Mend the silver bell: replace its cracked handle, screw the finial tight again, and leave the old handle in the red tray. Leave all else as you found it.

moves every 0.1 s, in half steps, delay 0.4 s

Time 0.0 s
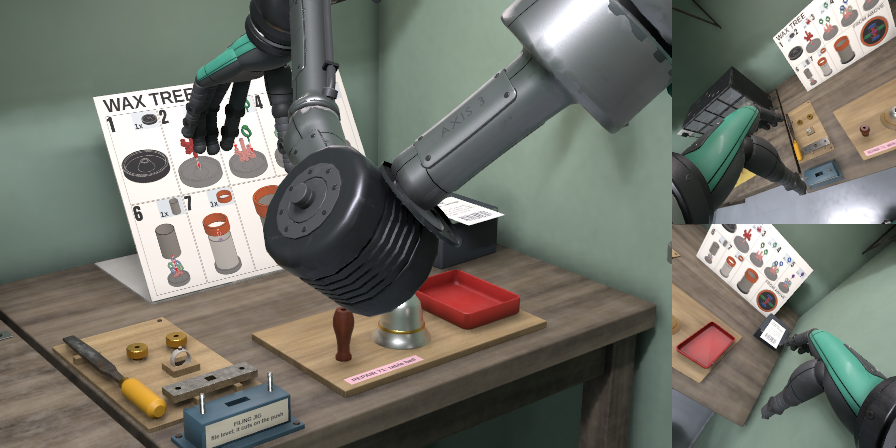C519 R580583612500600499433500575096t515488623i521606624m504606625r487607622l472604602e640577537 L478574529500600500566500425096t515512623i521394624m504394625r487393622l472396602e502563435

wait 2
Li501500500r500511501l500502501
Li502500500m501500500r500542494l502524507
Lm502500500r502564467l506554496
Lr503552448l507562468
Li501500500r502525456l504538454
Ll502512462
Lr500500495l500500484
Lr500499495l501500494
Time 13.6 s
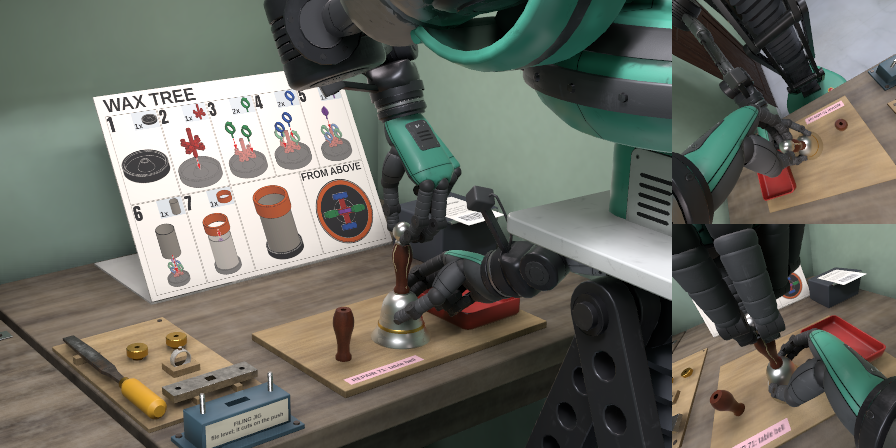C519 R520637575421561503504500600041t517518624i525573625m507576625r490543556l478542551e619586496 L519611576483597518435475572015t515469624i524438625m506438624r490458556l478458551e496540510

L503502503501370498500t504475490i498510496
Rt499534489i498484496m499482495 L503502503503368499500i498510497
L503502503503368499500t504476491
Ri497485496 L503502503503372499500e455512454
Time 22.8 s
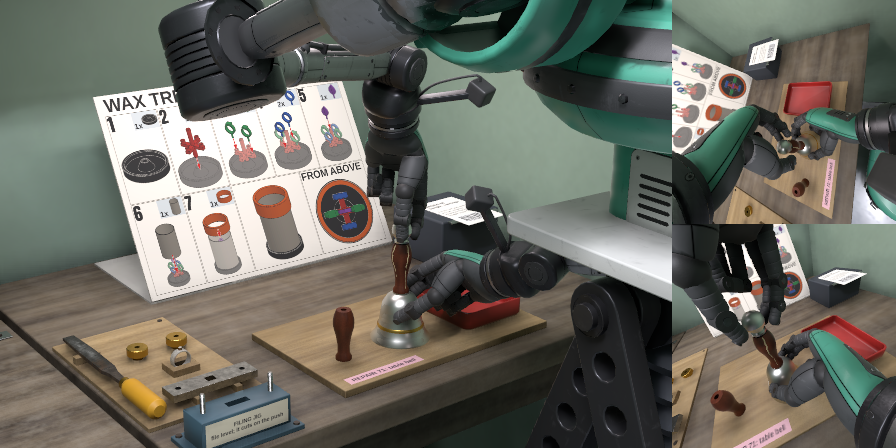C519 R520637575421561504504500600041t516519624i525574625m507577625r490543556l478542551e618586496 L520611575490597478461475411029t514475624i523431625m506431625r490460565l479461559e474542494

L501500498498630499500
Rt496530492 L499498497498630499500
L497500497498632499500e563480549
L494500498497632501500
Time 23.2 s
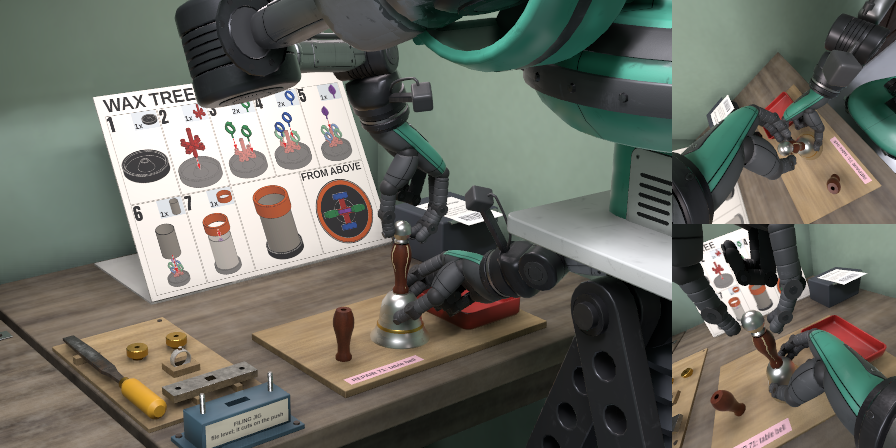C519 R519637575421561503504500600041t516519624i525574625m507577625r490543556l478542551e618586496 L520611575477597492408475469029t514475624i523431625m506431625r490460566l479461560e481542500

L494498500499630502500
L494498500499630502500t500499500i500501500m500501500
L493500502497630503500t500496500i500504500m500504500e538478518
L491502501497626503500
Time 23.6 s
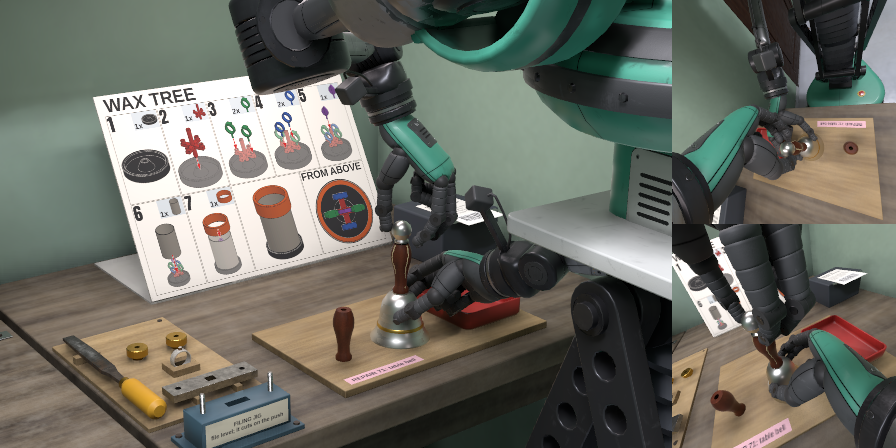C519 R519637575421561503504500600041t516519624i525573625m507576625r490543556l478542551e619586496 L520611575480597514419476553029t515476624i523431625m506431625r490460566l479461560e493538509

L495500502497586501500t500496500i500504500m500504500
L497500501499538502500t500496500i500504500m500504500
Lt500501500i500504500m500504500
Lt501493498i500503499m500502499l500500499
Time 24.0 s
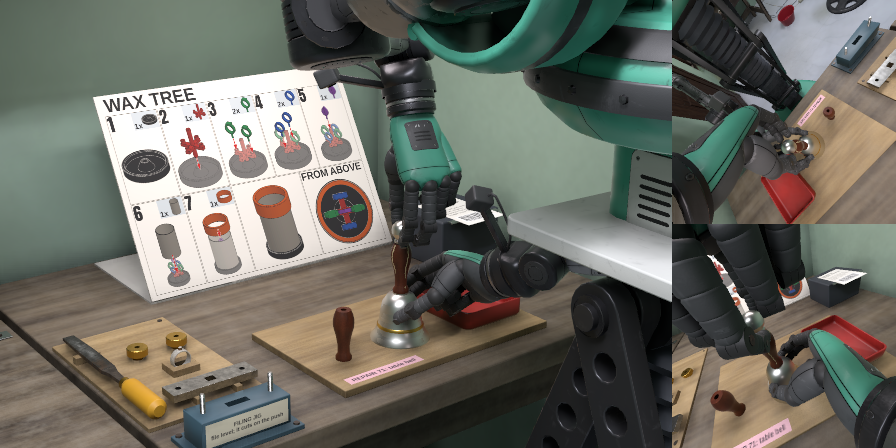C519 R520637575421561503504500600041t516519624i525573625m507576625r490543556l478542551e619586496 L520611575498597524490475596025t515473624i523433625m506433625r490460566l479461560e500535513

L497502501500500500500t502483495i499507497m500505497r500500497l501500498
Lt503475491i498510496m500508496l501500497
Rt496531491 Lt502477492r500500497
L499500502500476500500t502477492i498512497m500509497r500500497l501500497
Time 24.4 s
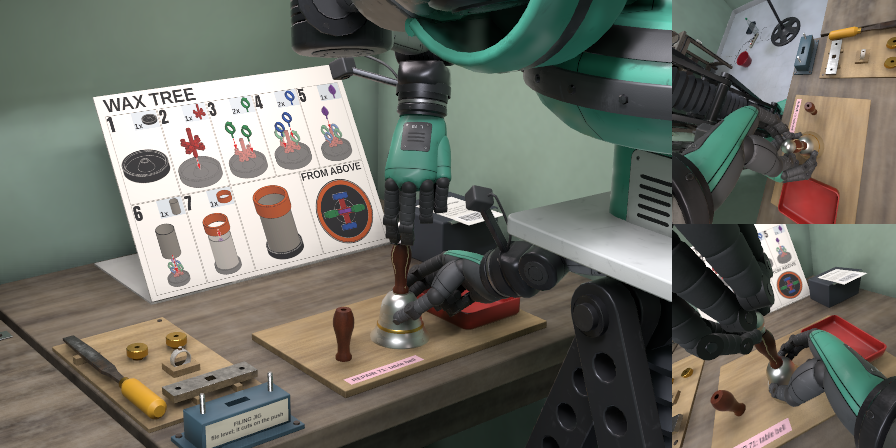C519 R520637575421561503504500600041t516519624i525573625m507576625r490543556l478542551e619586496 L520611575504597524517476596020t515472624i524437626m506438625r490460566l479461560e500535513

L502500501500430500500
L504500501501390498500t503478492i499512496r500500497l501499498
L504502501501374498500t503484495i499509497m499506498r500500497l500500498e474512484
L504502501503370499500t503482494m499506497l500500498
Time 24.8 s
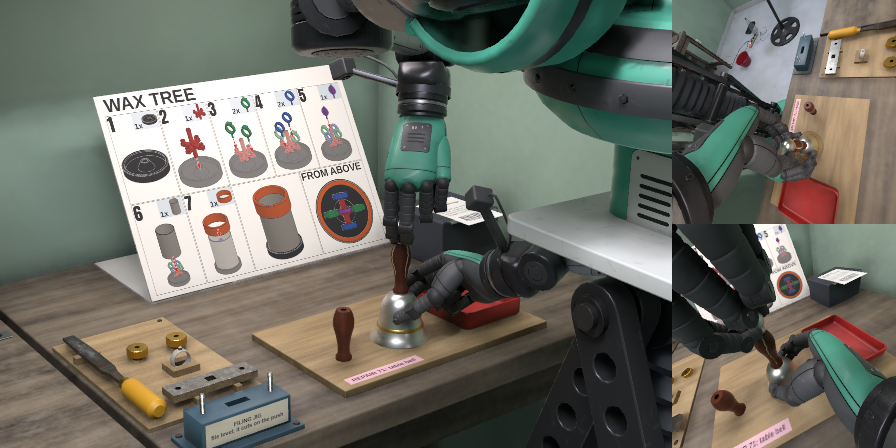C519 R519637575421561503504500600041t516519624i525573625m507576625r490543556l478542551e619586496 L520611575503597525512475596016t514469623i523437625m506439624r490460562l479461556e500535513

L504502501503368499500t504479493i498510497m499507497r500499497l500500498
L504502501501368498500t504476491i498511496m500508496e434518459
L503502503501370498500l500499499
L503502503503370499500r500499499
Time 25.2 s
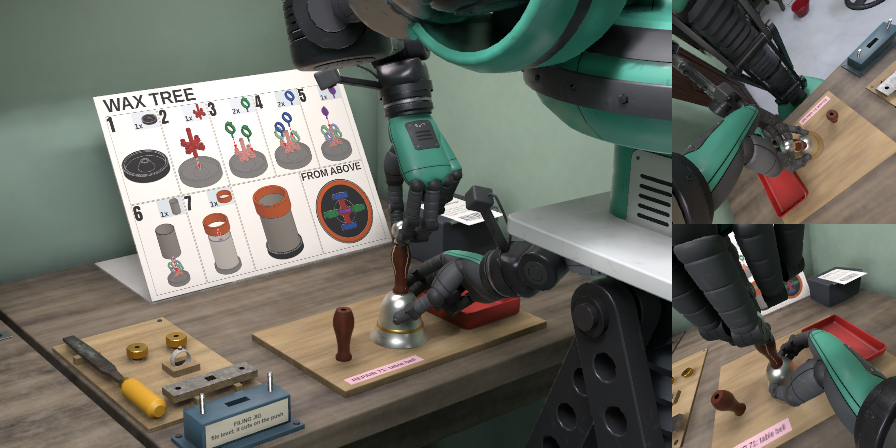C519 R519637575421561503504500600041t516519624i525573625m507576625r490543556l478542551e619586496 L520611576484597519440475576016t514470624i524438625m506439624r490460559l479461553e496537511

L503502503503370499500m500508497l500499499e436510449
L503502503503372497500
L503502503503376497500t506476492r499499499l500499499
Rt497532491i497486497 L501502503503380499500
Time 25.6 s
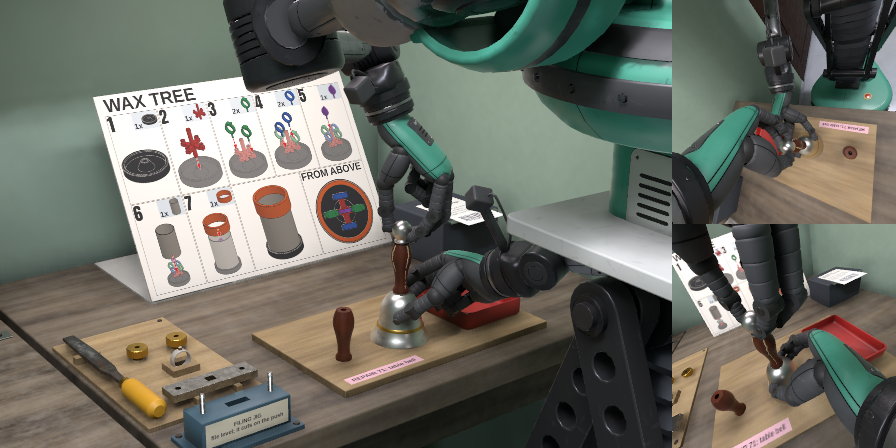C519 R520637575421561503504500600041t516519624i525573625m507576625r490543556l478542551e619586496 L519611576475597502404475510016t513470624i524438625m506439624r490459557l479460552e487540505

L501502503503380499500
L502502501503380499500t507477491r500499499l500499500
L502502501503378499500
L502502501503374499500
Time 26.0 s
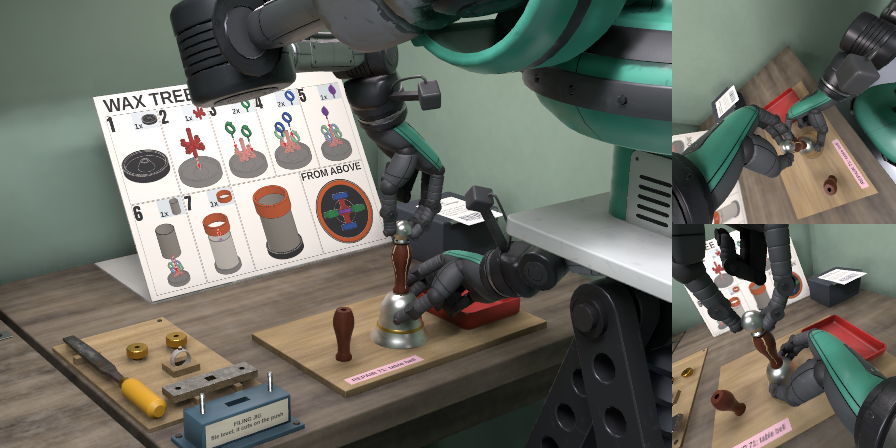C519 R520637575421561503504500600041t516519624i525573625m507576625r490543556l478542551e619586496 L519611576484597481437475426016t513469624i524438625m506439624r490458556l478459551e475541495

L502502501502370501500
L502500501502368501500
L502500501502370501500t507478492i498512496m500510496
L502500501502370501500e559524530
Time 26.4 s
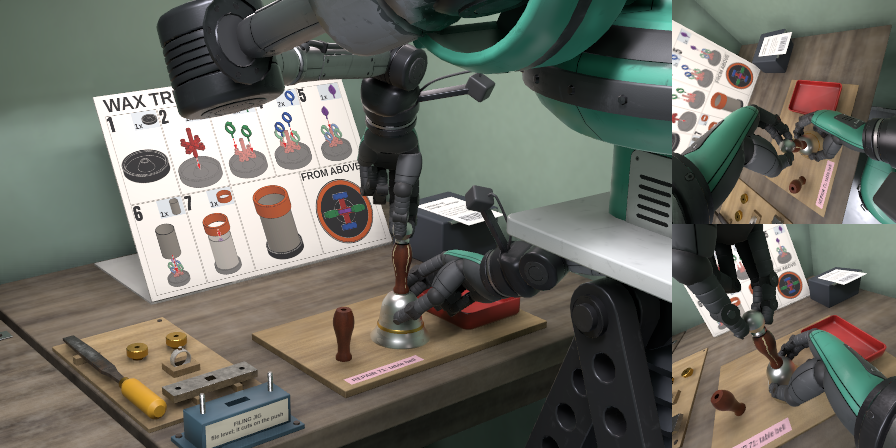C519 R520637575421561503504500600041t516519624i524574625m507576625r490543556l478542551e619586496 L519611575504597476513475404015t513468623i524438625m506439624r490457556l478458551e475544493

L503500499502370501500
L503500499502370501500t505483495i498509497m499507497
L503500499500370500500t501494499i499503499m500503499e573514533
L504500500499386502500t499500500i500499500m500499500e558496534
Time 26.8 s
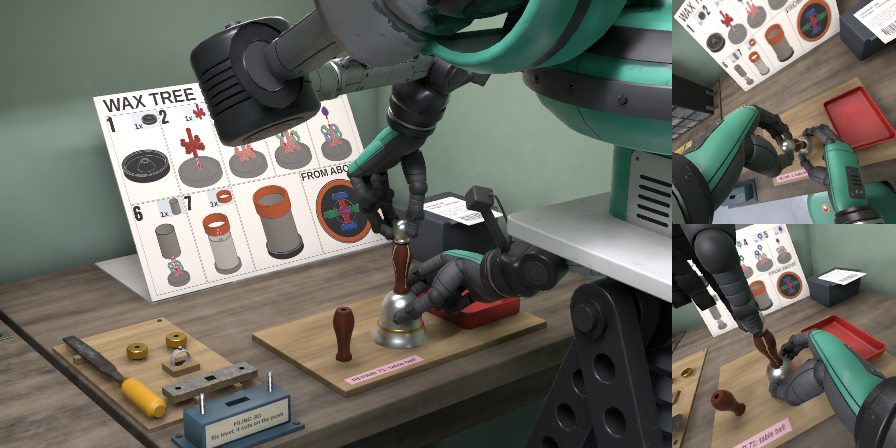C519 R520637575421561504504500600041t516519624i524574625m507577625r490543556l478542551e619586496 L519611575522597488583475451016t514468623i524437625m506438624r490457556l478458551e484550497

L503500503499468502500t500501500
L500500506499562502500t500502500i500499500m500499500e463482495
L498500506497618501500t500503500i500499500m500499500
L498500506497630501500t500504500i500497500m500497500
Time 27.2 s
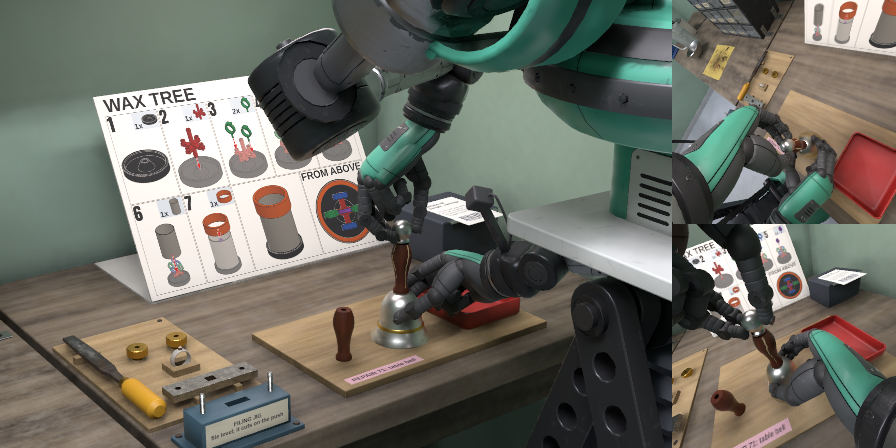C519 R520637575421561504504500600041t516519624i524574625m507577625r490543556l478542551e618586496 L519611575523597508592475531018t514469624i524436625m506437625r490457556l478458551e497553503

L502502507498630499500
L504502506498630499500i500499500m500498499
L505502504498630499500
L503500503498630499500m500500499
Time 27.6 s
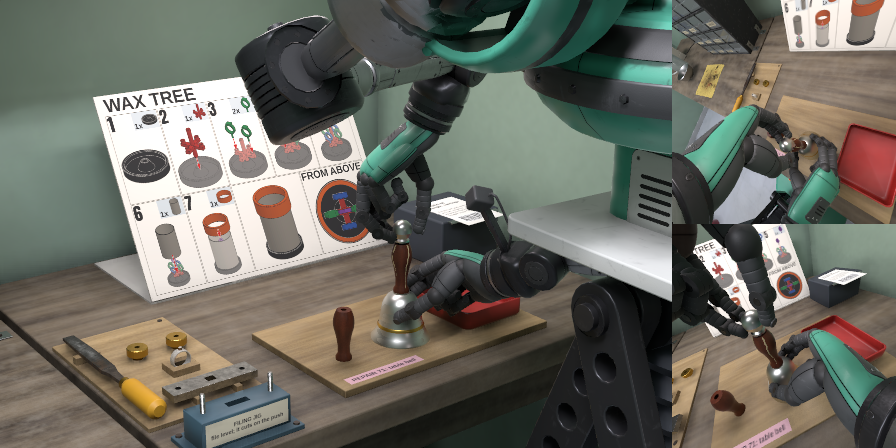C519 R520637575421561504504500600041t516519624i524574625m507577625r490543556l478542551e619586496 L519611575524597496596476485022t514471624i524434625m506435625r490457556l478458551e491550501

L501500503498630499500m500501500e464474482
L502500501498630499500
L502502501498626499500
L502502501498620499500m500499500r500501502l500501501
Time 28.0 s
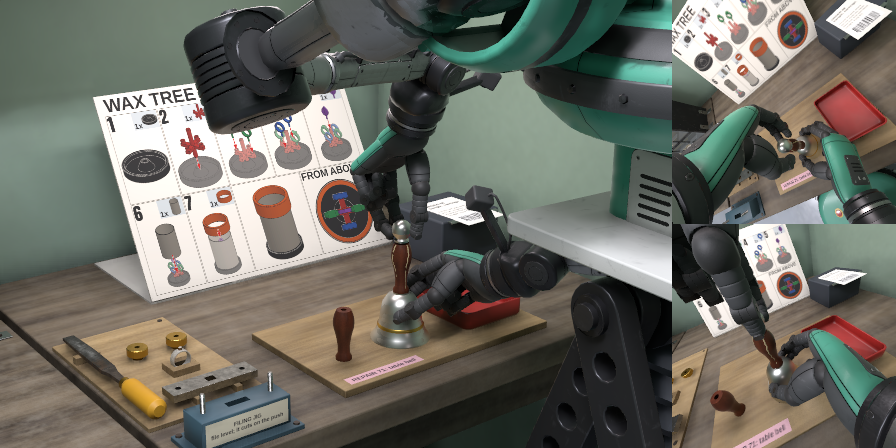C519 R520637575421561504504500600041t516519624i524574625m507577625r490543556l478542551e619586496 L520611575509597477539475411026t514473624i524432625m506432624r490457556l478458551e477546494

L502500501499618497500t501501501r500503503l501503503
L503500499499618497500i499499500m500499501r500501505l500501504
L501500498498622499500m500499501r500501504l501501503
L499500497498626499500t500501500r500499505l501501506
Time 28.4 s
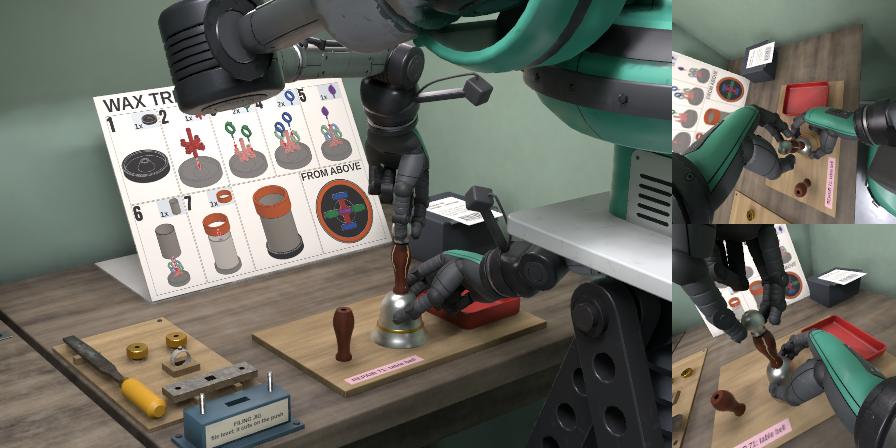C519 R520637575421561504504500600041t516519624i524574625m507577625r490543556l478542551e618586496 L520611575488597478457475413026t514473624i524432625m506433624r490457556l478458551e474542494

L499500497498630499500t500501500r500501505e551488547
L499500497498632499500r500501504
L498500499500632500500r500500502
L496500499497630501500r500500501
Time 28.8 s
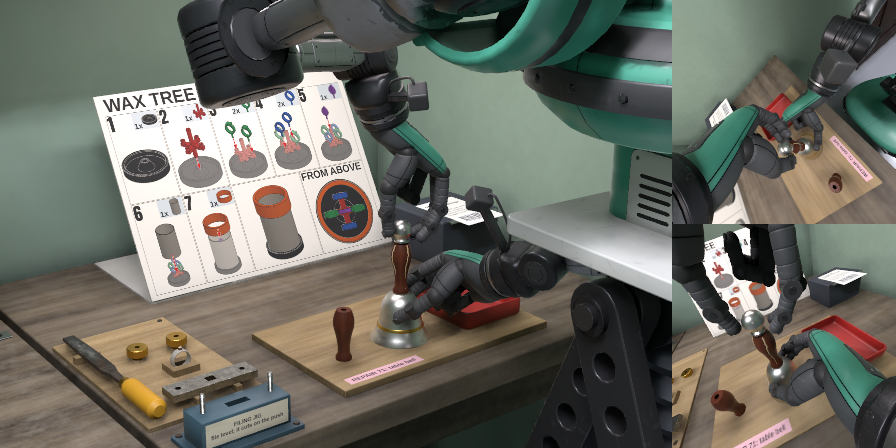C519 R519637575421561504504500600041t516519624i524574625m507577625r490543556l478542551e618586496 L519611575476597493407475473028t515475624i524431625m506431625r490459562l478461556e480542499

L494500498497630501500
L494500498497630501500t500499500m500501500e553478530
L493500502499632502500t500495500i500505500m500505500
L493500502499630502500
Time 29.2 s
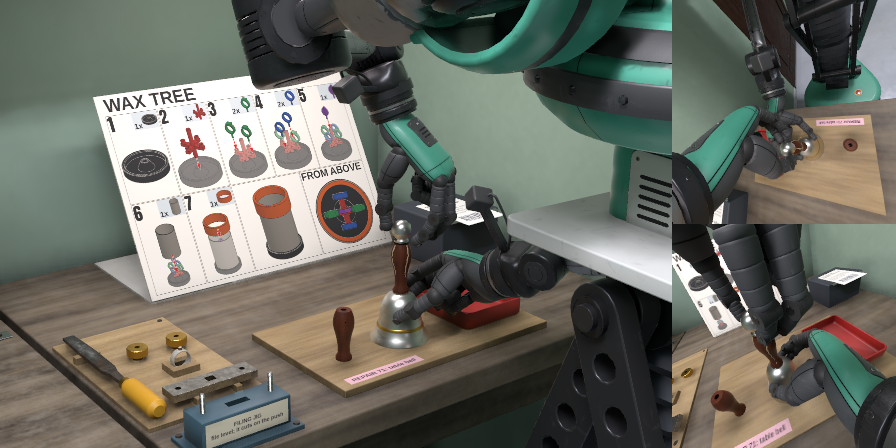C519 R519637575421561504504500600041t516519624i524574625m507577625r490543556l478542551e619586496 L520611575481597515421476556029t515475624i523431625m506431625r490459565l479461559e492539508

L493500502497600501500t500495500i500505500m500505500
L496500500497552501500t500499500m500502500
L497500501499514502500t501490497i500504499m500504498r500500499l500499499
Lt502481493i499508497m500508496r500500497l500500498
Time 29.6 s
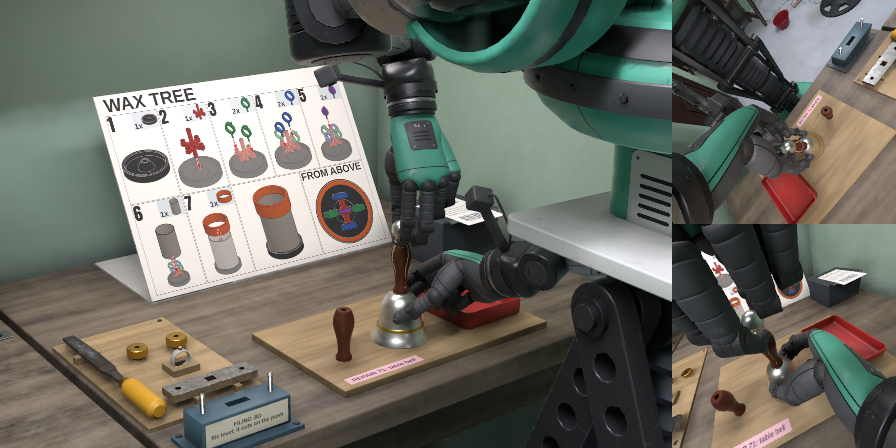C519 R520637575421561504504500600041t516519624i524574625m507577625r490543556l478542551e618586496 L520611575497597525484475596024t515473624i524433625m506434625r490460566l479461559e499536512

Lt503475491i498511496m500510495l501500497
L499500502500488500500i498511496r500500497l501499497
L500500500500446500500t502476492i498512496m499510496r500500497l501499497
L502500501502400501500e493506495
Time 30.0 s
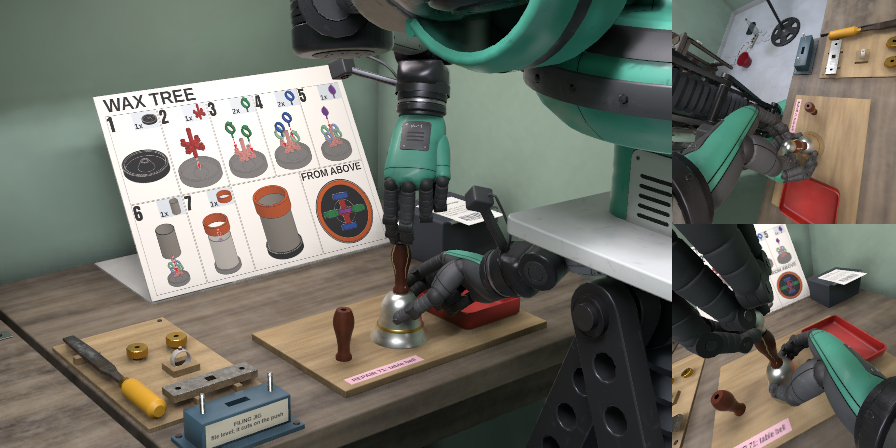C519 R519637575421561503504500600041t516519624i524574625m507577625r490543556l478542551e618586496 L520611575504597524517476595017t515470624i524437625m506438624r490460565l479461558e500535513

L504500501503374499500r500500497l500500498
L504500501503368499500t504476491l500500498
L504502501501368498500
L506502502501368498500m500508496r500499497l500499498e437516462
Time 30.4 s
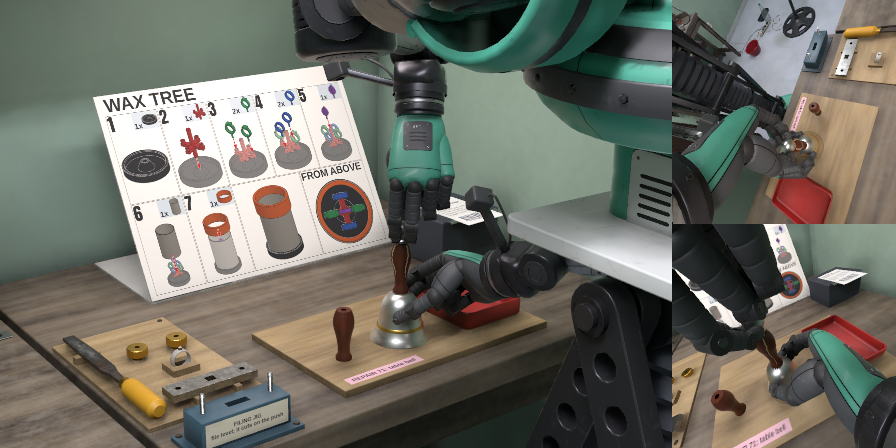C519 R519637575421561503504500600041t516519624i524574625m507576625r490543556l478542551e618586496 L520611575496597524485475596015t514469624i524438625m505440624r490460561l479460555e500536513

L503502503501368498500
L503502503503368497500
L503502503503368497500e434512448
L503502503503368497500m501508497r499499499l500499499
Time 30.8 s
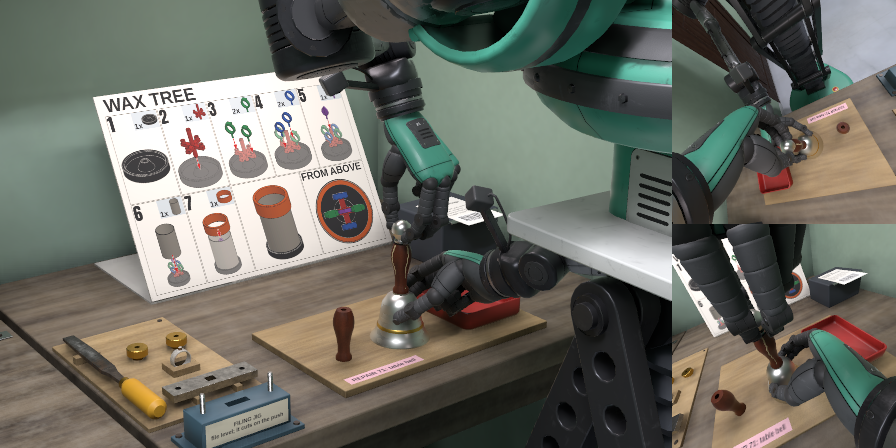C519 R519637575421561503504500600041t516519624i524574625m507576625r490543556l478542551e619586496 L519611576478597512416475548015t514469624i523438625m505440624r490459558l479460553e491539508

L503502503501372496500
Rt496531491 L503502503501378496500
L502502501503380499500
L502502501503380499500t507476491r500499500
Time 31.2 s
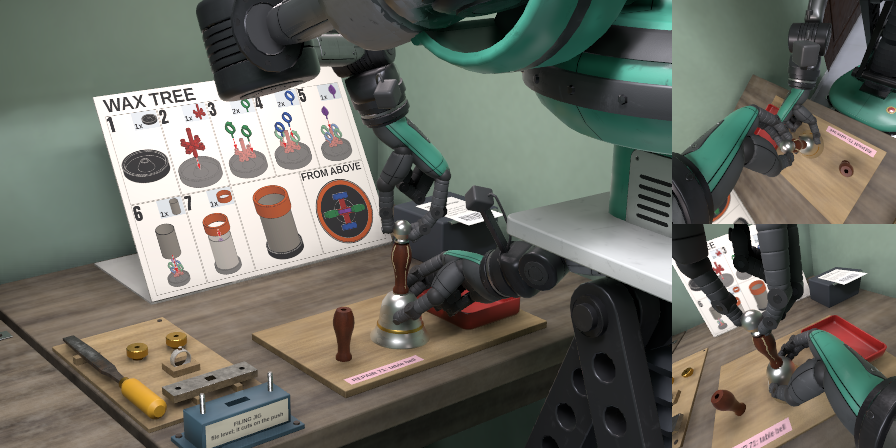C519 R519637575421561503504500600041t516519624i524574625m507577625r490543556l478542551e619586496 L519610576476597491410475464015t513469624i523438625m505440624r490459557l478459551e479541499

L502502501503376499500
L501502503503372499500
L502502501503370499500
L502502501503370499500
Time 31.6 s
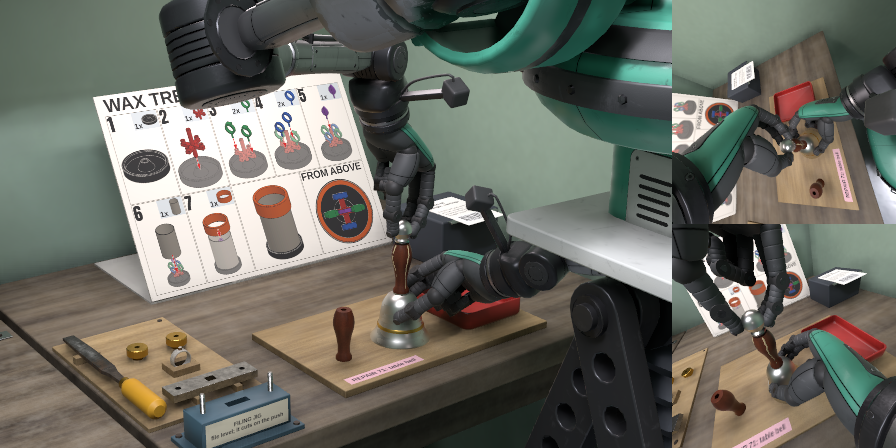C519 R520637575421561503504500600041t516519624i524574625m507576625r490543556l478542551e619586496 L519610576488597478457475413015t512469624i524438625m506439624r490458556l478458551e474541494

L502500501503368499500e548526526
L502500501502368501500
L502500501502368501500t507477492i498513496m499510496
L504500501502368501500t507480493i498512496m499509496e570520535
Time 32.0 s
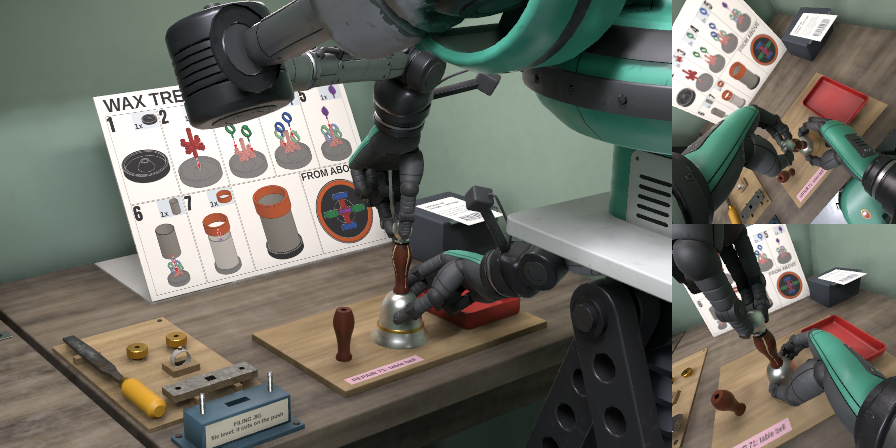C519 R520637575421561504504500600041t516519624i524574625m507577625r490543556l478542551e619586496 L519610575512597479548476416015t513468624i524437625m506439624r490457556l478458551e478547494

L504500501502368501500t503491497i499505498m500504498
L503500499502372501500t499500500i499500500m501500500e564504534
L502500501500440500500t499501500i500499500m501499500e525490520
L500500506500536500500t500502500i500499500m500499500
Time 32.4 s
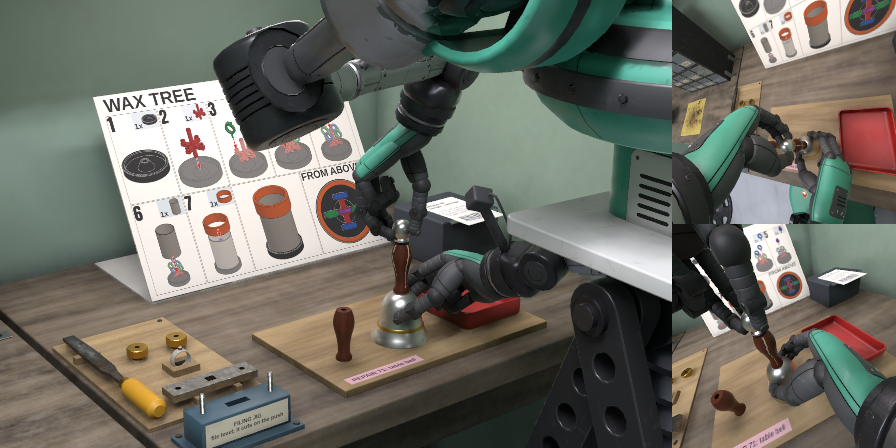C519 R520637575421561504504500600041t516519624i524574625m507577625r490543556l478542551e619586496 L519611575524597494593475474015t514468624i524437625m506439624r490457556l478458551e486551498

L499500508498606499500t500502500i500499500m500498500
L499502508498628499500t500504500i500497500m500497500e433478473
L502502507499630502500t500504500m501497500e433474473
L502500505499630502500
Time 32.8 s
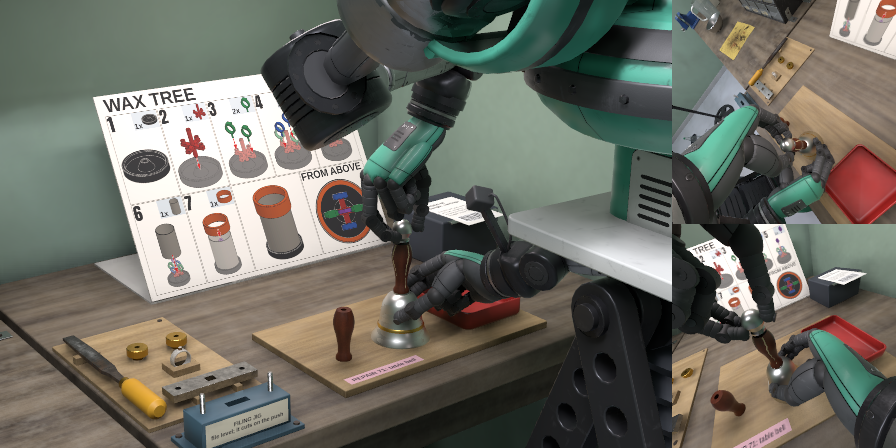C519 R520637575421561503504500600041t516519624i524574625m507577625r490543556l478542551e619586496 L519611575523597508592476531019t513469624i524434626m506437625r490457556l478458551e497552504

L503500503498630499500i500500499m500499499
L503500503496630499500
L501502503498630499500i500501500
L502502501498630499500m500501500
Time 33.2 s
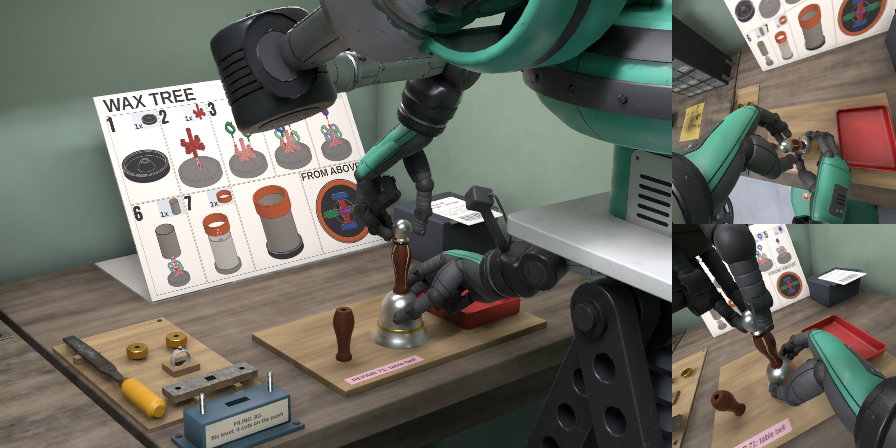C519 R520637575421561504504500600041t516519624i524574625m507577625r490543556l478542551e619586496 L520611576519597486578476442027t513474624i524431626m507432625r490457556l478458551e482546498

L502500501498626499500r500500501l500500501
L504500501499622497500t501501500m500500501r500501502l500502504
L502500501499618497500i500499500m500499501r500502506l500501503
L502500501498618499500t501501501l501503504
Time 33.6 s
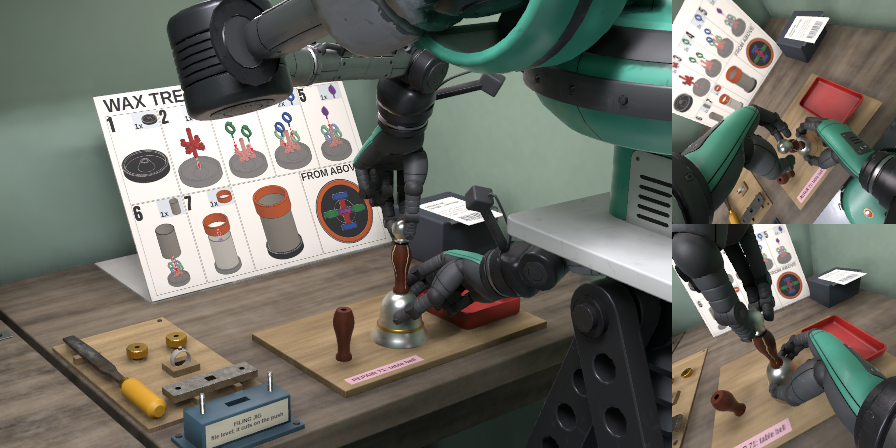C519 R520637575421561504504500600041t516519624i524574625m507577625r490543556l478542551e619586496 L520611575500597475503475403027t513474624i524432625m506432624r490457556l478458551e475543493

L501500498498620499500r500501503l501502503
L501500498498626499500r500500502l501501503
L499500497498630499500t501500500r500500502e550492544
L499500497498632499500r500500502l501500502
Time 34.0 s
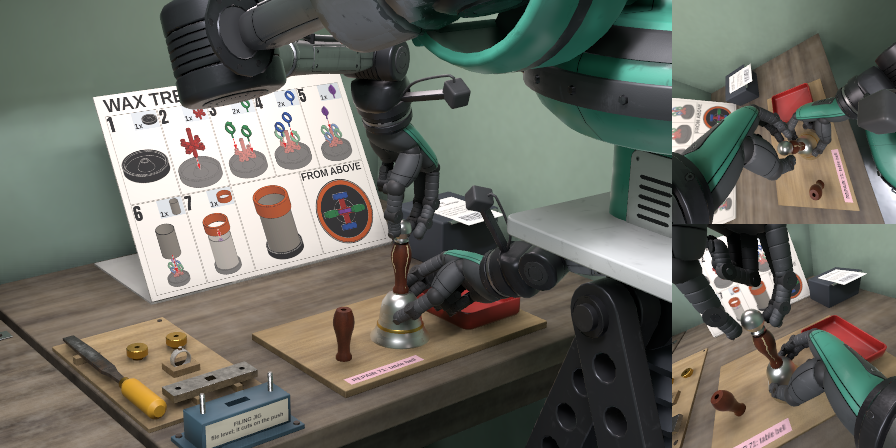C519 R519637575421561504504500600041t516519624i524574625m507577625r490543556l478542551e619586496 L520610575484597481438475426028t514475624i524432625m506432625r490459560l478460554e474541494

L499498497498630499500r500500502
L497500497498630499500r500500502l500500502
L494500498499630502500e561478542
L494500500499632502500
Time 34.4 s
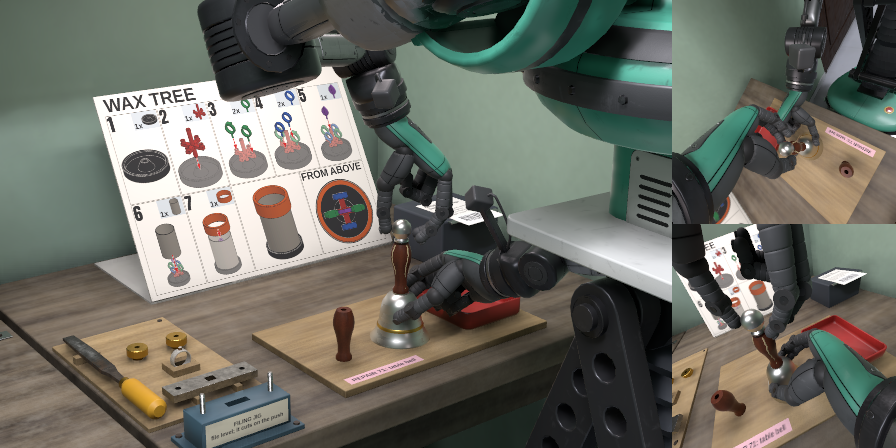C519 R519637575421561503504500600041t516519624i524574625m507577625r490543556l478542551e618586496 L519610575476597503404475510029t515475624i524431625m506432625r490459564l479461558e485540503

L493498502499632502500t500495500i500504500m500504500
L493500502497630503500i500505500m500505500
L493500502497612503500t500495500i500505500m500505500
L495500502497566501500t500498500i499500500m500500499
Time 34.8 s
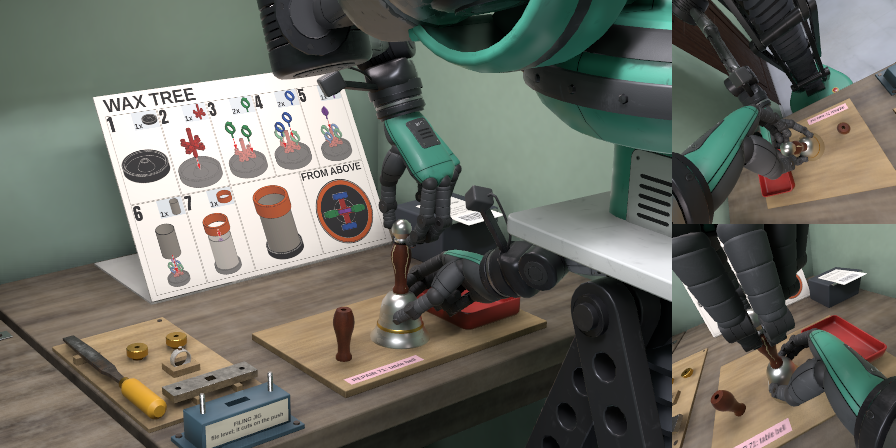C519 R519637575421561503504500600041t516519624i524574625m507577625r490543556l478542551e618586496 L520610575487597521447475581029t515475624i524431625m506432625r490459566l478461559e496537511

L497502501499524502500t500492498i499503499m500502499r500500499l501500499
Lt501482494i498508497m500506497r500500497l501500497
Lt502476491i499511496m499510496
L499500502500496500500t502479492m499508497r500500497
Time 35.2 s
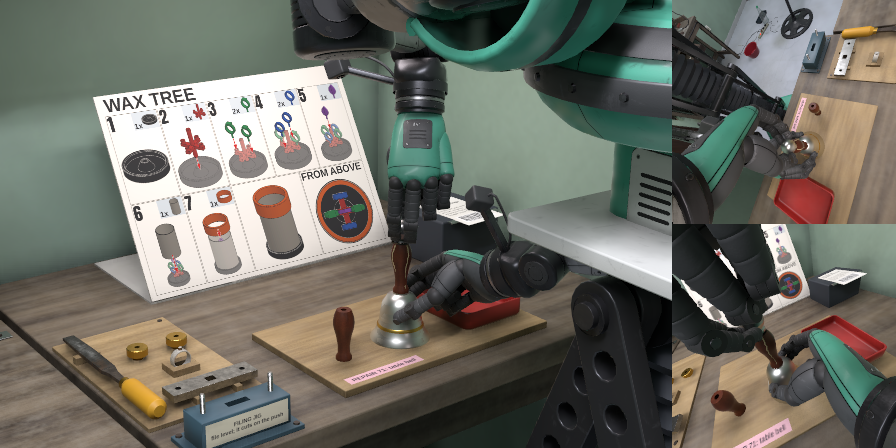C519 R520637575421561503504500600041t516519624i524574625m507577625r490543556l478542551e618586496 L520610575504597524515476596021t515472625i524436626m506437625r490459566l478461559e500535513

L500500500501460498500t501480493i499510497r500500497l501499497e497498501
L503500499501412498500t501483495
L504500501503378499500t501484495i498509498m500506498r500500497
L504500501502368501500t502484495i498508498m500505498r500499497l500500498
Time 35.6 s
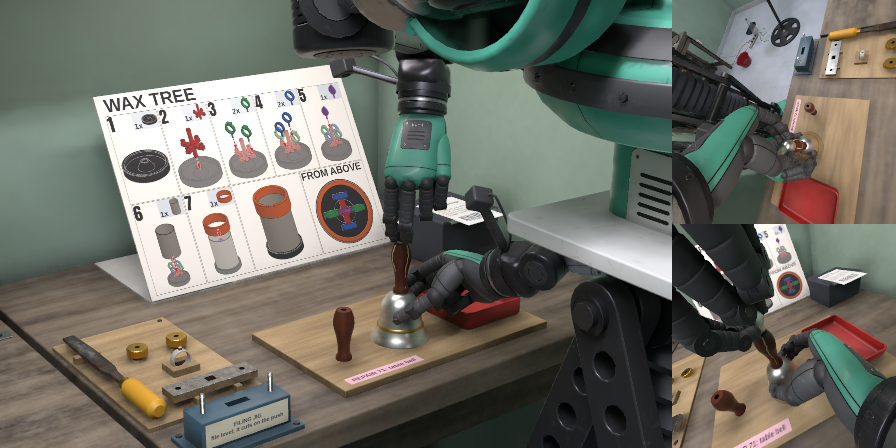C519 R520637575421561503504500600041t516519624i524574625m507576625r490543556l478542551e618586496 L520610575504597524516476596016t516469624i524437625m506438624r490459563l479461557e500535513

L504500501501368498500i498507498l500500498e450514475
L504502501501368498500t503484496r500499497
L503502503503368499500m500504499l500499499
L503502503503366499500
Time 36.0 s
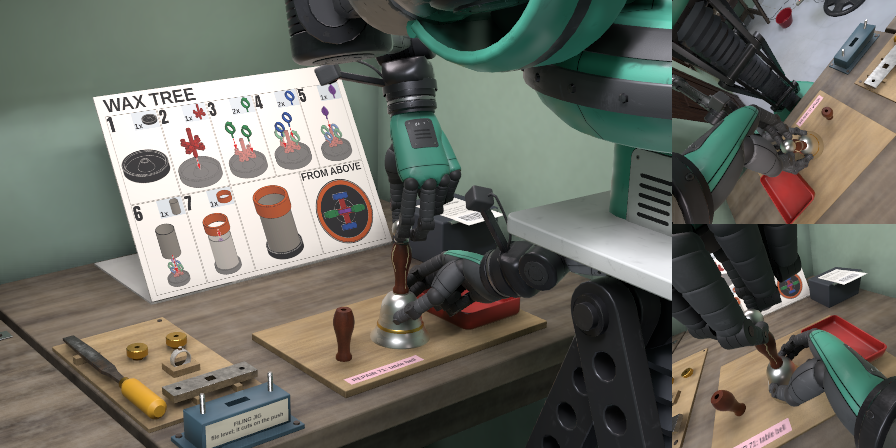C519 R519637575421561503504500600041t516519624i524574625m507576625r490543556l478542551e619586496 L519610576487597521450475583017t514470624i524437625m506439624r490459559l479460554e497537511

L503502503503366497500t505484495i499506498r500499499l500499499e433510452
L502502505503368497500l500499499
L500502504503372497500
L501502503501376496500r499499499
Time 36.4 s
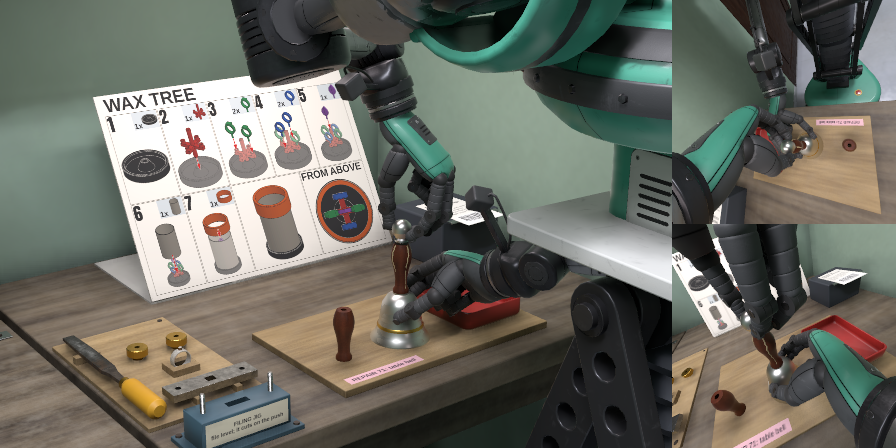C519 R520637575421561503504500600041t516519624i524574625m507576625r490543556l478542551e619586496 L519610576475597506406474524017t513470624i523438625m506439624r490458557l479460552e489539506

L501502503501378498500
L501502503503378499500
L501502503503378499500
L500502500503374499500t506486496
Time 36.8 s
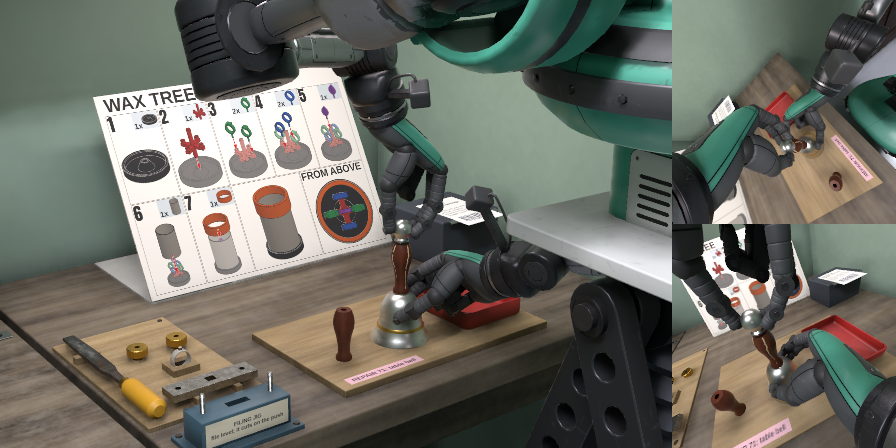C519 R520637575421561503504500600041t516519624i524574625m507576625r490543556l478542551e619586496 L519610576481597484428475435017t513469624i523437625m505438624r490457556l478459551e475540496

L500502500503370499500
L500500500503368499500
L502500501503368499500
L502498501502368501500e553526528
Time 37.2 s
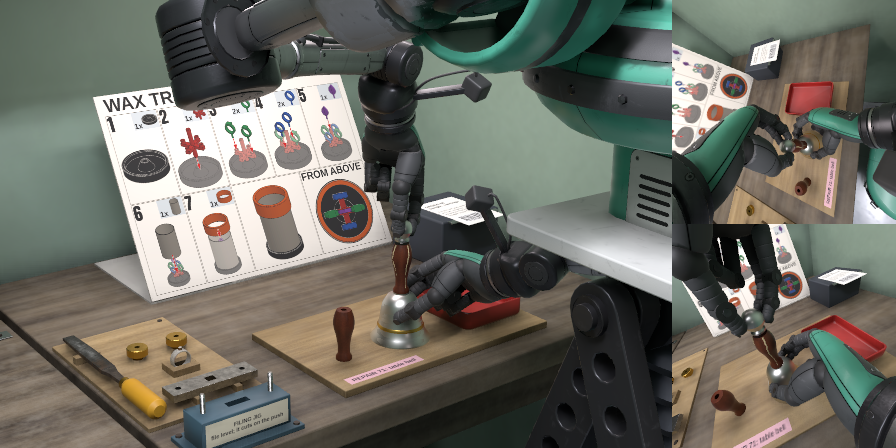C519 R520637575421561503504500600041t516519624i524574625m507577625r490543556l478542551e619586496 L519610576497597476489475404017t513469624i523437625m505438624r490457556l478458551e474541493

L502498501502368501500t504487496m500506497
L502498501502368501500
L503496499502368501500e569518532
L503496499502368501500
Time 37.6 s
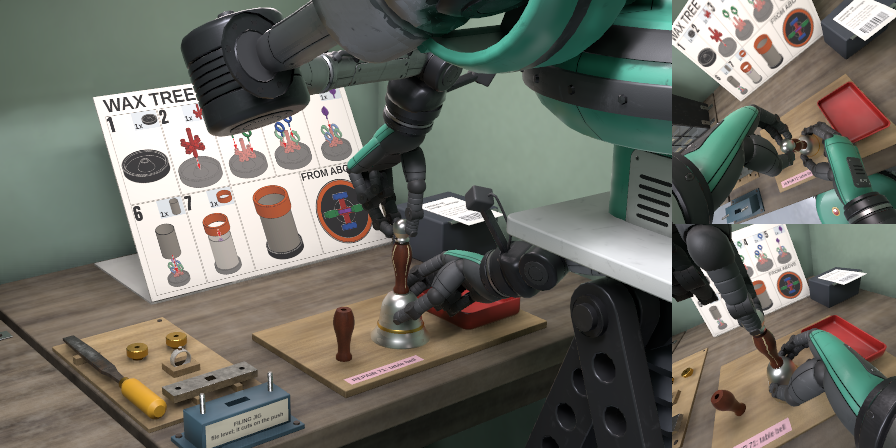C519 R520637575421561504504500600041t516519624i524574625m507577625r490543556l478542551e619586496 L519610575519597485576475440017t515468624i523436625m505437625r490457556l478458551e482548496

L503498499502368501500e557490536
L501500496500368500500e539464540
L501492498500390500500t500487496i499509497e519452535
L497482501500438500500e503464520
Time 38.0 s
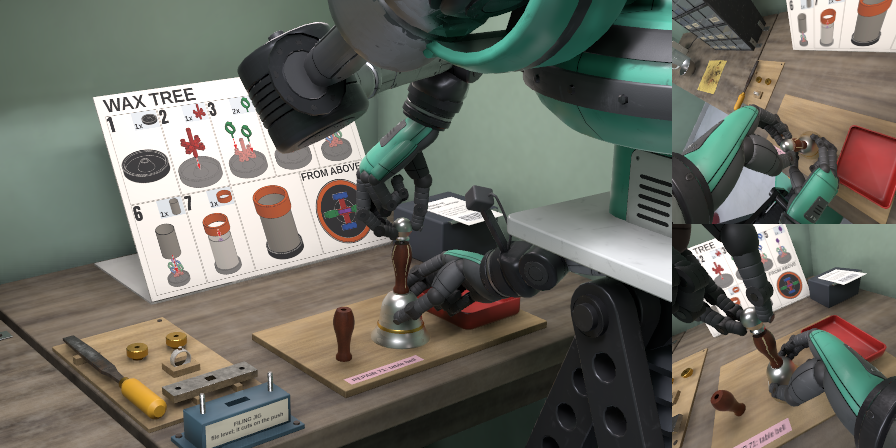C519 R520637575421561504504500600041t516519624i524574625m507577625r490543556l478542551e619586496 L519610575524597503596476511017t517468624i523436625m505438624r490457556l478458551e491552501

L497480501e492476510
L498486499e490486505
L497492501e493490502
Lt500490497i498508498m501503499
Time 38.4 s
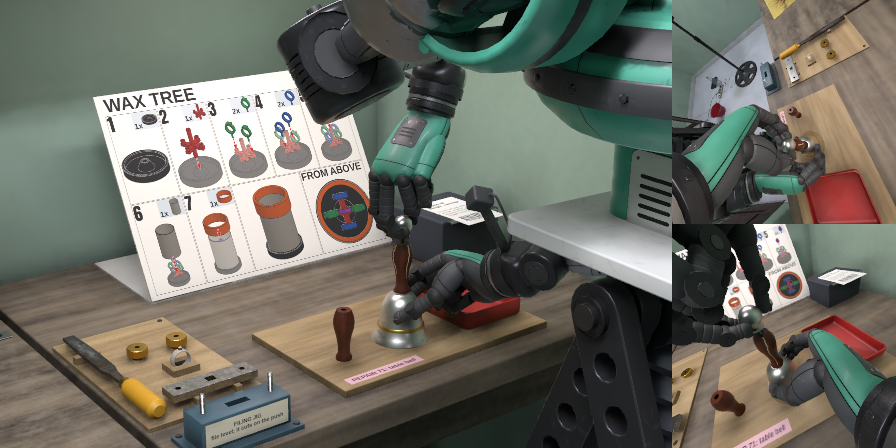C519 R520637575421561503504500600041t516519624i524574625m507577625r490543556l478542551e619586496 L520608575514597520557476578016t517468624i524436625m505439624r490457556l478458551e500545509

Lt500492498i498507498m501501500
L499500502
hold
Rt496528492i498487497m500486497 L499500502500502500500t500492498
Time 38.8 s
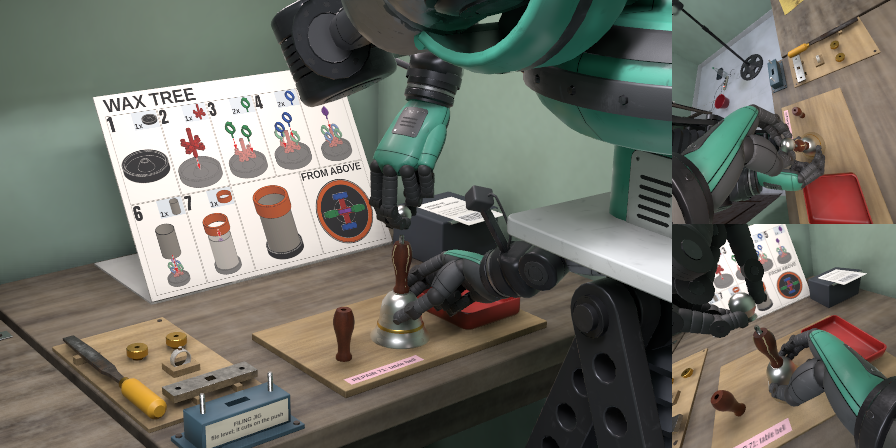C519 R520637575421561503504500600041t516519624i524574625m507577625r490543556l478542551e619586496 L519606575514597520556476579016t516468624i524436625m506440623r490457556l478458551e498543509

Rt496525494i498489498m500488498 L494500504500516500500e491492501
Rt495523494i498490498m500489498 L487500506500536500500
Rt495521495i498491498m499490498 L475500510498566499500
Rt495519495 L468502512498592499500e454480487
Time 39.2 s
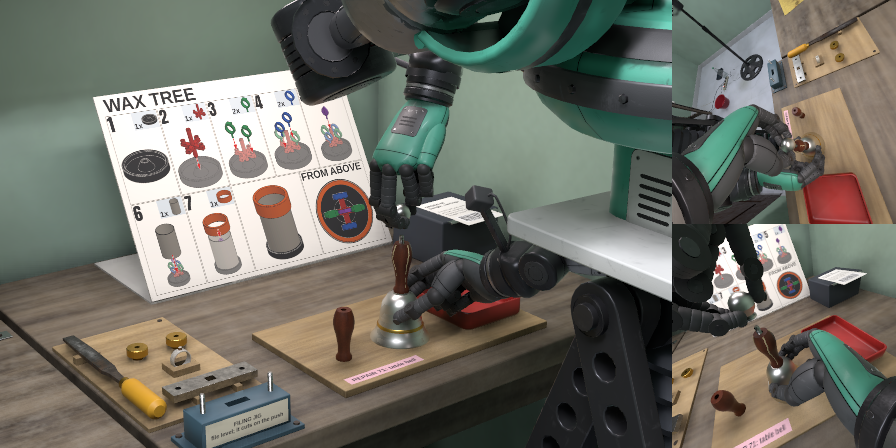C519 R520637575421561503504500600041t516519624i524574625m507577625r490543556l478542551e619586496 L519606575514597520557476579016t516469624i523436625m506439624r490457556l478458551e498543509

Rt495518496i498491498 L462500516497612501500t501491497e443474481
L460502515497620501500t501490497i499508498m500502500e435470474
Rt495517496 L462502516498622499500t501488496i499509497m500503499e433474467
Ri499492499 L462504516498624499500e437478464
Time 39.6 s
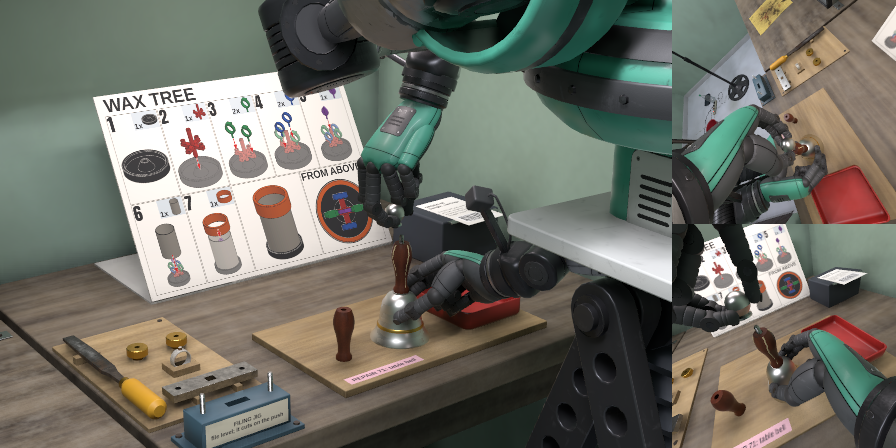C519 R520637575421561503504500600042t516519624i524574625m507577625r490543556l478542551e619586496 L516606576521597513583475550016t516469624i523436625m506439624r490457556l478458551e492540508

L464508517498624499500t501487496i498510497m500504498e442480461
Rt495517497m500491499 L462514516500624500500m500504499e448482462
L465526515498624499500e460494464
L470538512498624499500e473502471
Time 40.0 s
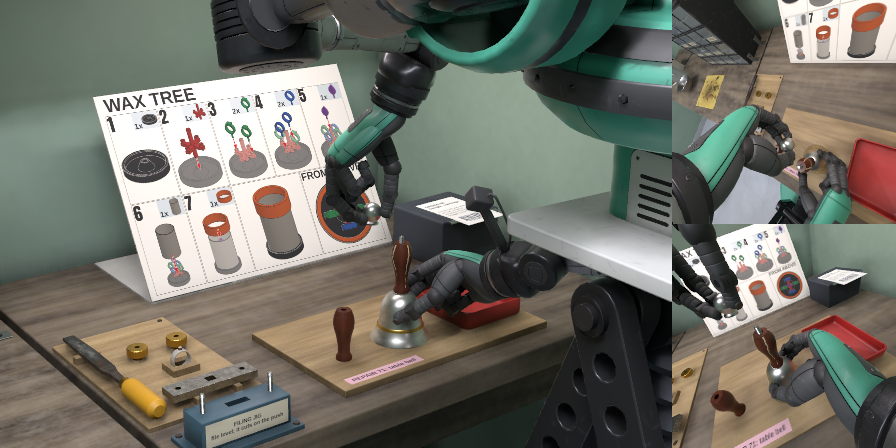C519 R519637575421561504504500600042t516519624i524574625m507577625r490543556l478542551e618586496 L508606579523597493593476471016t516468624i524436625m506439624r490457556l478458551e480535502

L481556510500616500500e491516484
L491570507501606498500e507528494
L499576504501598498500e520538503
L501576503501594498500
